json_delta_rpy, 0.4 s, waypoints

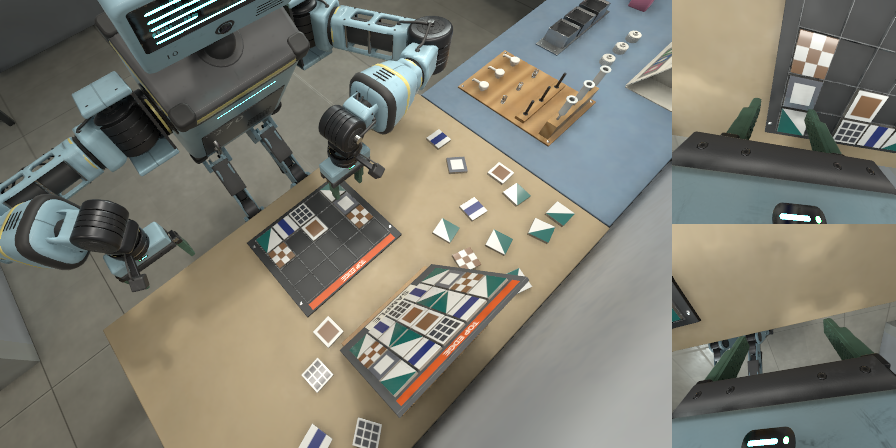R 349 -371 89, 0 0 -100, -1 -100 0, 105. L 446 70 51, 1 0 -100, -2 -100 0, 62. Base. Camera 800 -210 774, -36 24 -90, 65 75 -7

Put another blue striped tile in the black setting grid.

{"right": {"position": {"x": 0.1, "y": 0.1, "z": 0.0}}, "left": {"position": {"x": 123.6, "y": 101.1, "z": 6.6}, "rotation": {"roll": -0.2, "pitch": 0.4, "yaw": -5.5}}, "base": {"forward": 0.1, "left": 0.0, "turn_left": 0.0}}
